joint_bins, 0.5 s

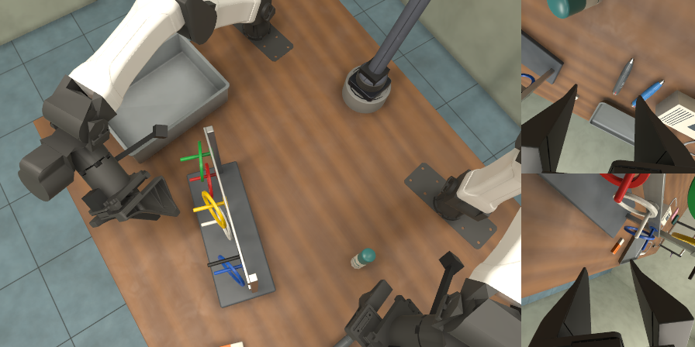R joints 16 51 42 65 41 -6, 511 -44 121, 3 79 -61, -53 53 66, 54. L joints -15 3 101 63 71 -11, 359 329 128, 29 -26 -92, 1 96 -27, 75. Camera 518 208 845, -24 -25 -94, -74 67 1

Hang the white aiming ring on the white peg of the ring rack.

128 137 105 140 152 128 203 128 128 128 128 128 128 255
